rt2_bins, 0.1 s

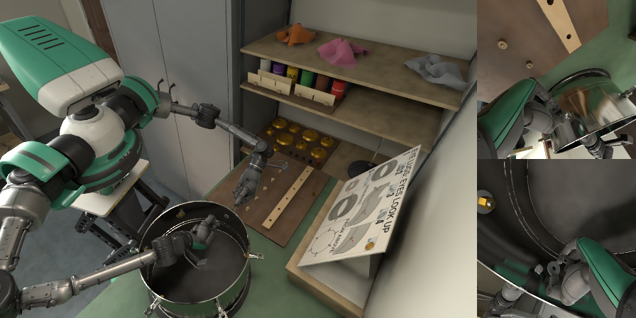R 439 -56 113, 21 98 0, 1 -1 -100, 11, tips 18 28 107, 18 64 108, 6 44 68, -10 42 60, -22 40 54. L 486 32 114, -28 -96 3, 2 2 100, 0, tips 17 -35 124, 17 -50 125, 7 -45 63, -10 -43 56, -22 -42 51. Base. Camera 659 -493 833, -23 70 -68, 95 31 0

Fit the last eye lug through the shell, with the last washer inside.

0 128 128 128 128 128 128 234 128 128 128 128 128 128 128 128 128 128 128 128 128 128 128 127 127 127 128 128 128 255 128 128 128 128 128 128 128 128 128 128 128 128 128 128 128 128 128 128
